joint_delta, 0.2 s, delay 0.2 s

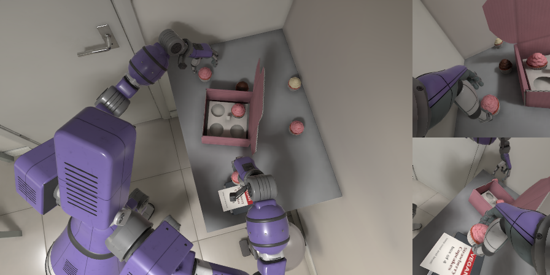R joints 76 68 -41 123 86 -78 -4, 417 -220 142, -15 -12 -98, 60 78 -19, 45, tips 15 16 124, 23 76 125, 7 76 125, -10 42 59. L joints 84 18 -24 61 47 -75 -12, 686 154 89, -6 -13 -99, -90 44 0, 67, tips 15 -6 125, 24 -88 126, 6 -88 125, -10 -40 66. Torso joints 398. Base. Camera 230 -224 1250, 20 16 -97, 63 -78 0

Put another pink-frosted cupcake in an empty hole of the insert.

R553330440529235442828485t500504500i500498500m500498500r500500500 L500500500501500500500499t500500500i500500500m500500500r500500500 B500500500
